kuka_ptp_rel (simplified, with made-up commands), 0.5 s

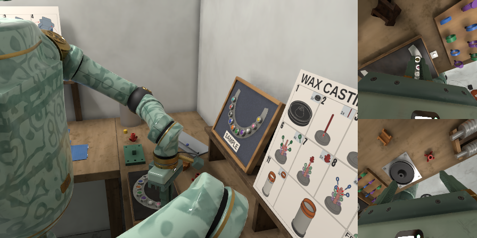R joints 61 59 -58 103 112 -116 81, 455 -342 962, 0 0 -100, -8 -100 0, 110. L joints 59 20 -77 102 96 -118 89, 396 46 876, 1 0 -100, -45 -89 0, 12. Torso joints 366. Base. Camera 417 -594 1394, 2 92 -39, 100 -1 1

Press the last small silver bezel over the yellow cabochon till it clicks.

R: PTP_REL {A1 -0.04, A2 0.14, A3 0.01, A4 0.26, A5 0.00, A6 0.06, A7 0.10}
L: PTP_REL {A1 1.41, A2 0.29, A3 -0.26, A4 1.20, A5 2.11, A6 -1.06, A7 1.65}
L: GRIP(22.1)
